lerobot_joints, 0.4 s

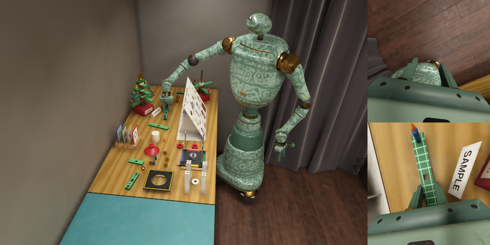R joints 45 55 -77 44 -76 51 -90, 447 -515 798, 25 25 -94, 70 -72 0, 28. L joints -21 28 -39 65 9 -46 -28, 25 339 578, -5 19 -98, 100 2 -4, 54. Torso joints 435. Base. Camera 1628 948 1954, -57 -60 -56, -73 68 0
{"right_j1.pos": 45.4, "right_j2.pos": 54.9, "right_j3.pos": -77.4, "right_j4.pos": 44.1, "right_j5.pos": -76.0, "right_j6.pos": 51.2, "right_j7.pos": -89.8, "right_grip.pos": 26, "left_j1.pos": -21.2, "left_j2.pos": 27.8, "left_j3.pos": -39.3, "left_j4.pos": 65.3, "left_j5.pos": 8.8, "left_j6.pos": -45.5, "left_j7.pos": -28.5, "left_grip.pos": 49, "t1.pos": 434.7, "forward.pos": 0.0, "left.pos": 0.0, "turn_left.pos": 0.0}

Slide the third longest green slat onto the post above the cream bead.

{"right_j1.pos": 51.5, "right_j2.pos": 65.6, "right_j3.pos": -80.2, "right_j4.pos": 61.3, "right_j5.pos": -82.8, "right_j6.pos": 53.4, "right_j7.pos": -79.7, "right_grip.pos": 0, "left_j1.pos": -21.2, "left_j2.pos": 27.8, "left_j3.pos": -39.4, "left_j4.pos": 65.3, "left_j5.pos": 8.8, "left_j6.pos": -45.5, "left_j7.pos": -28.5, "left_grip.pos": 49, "t1.pos": 434.8, "forward.pos": 0.1, "left.pos": 0.1, "turn_left.pos": 0.0}
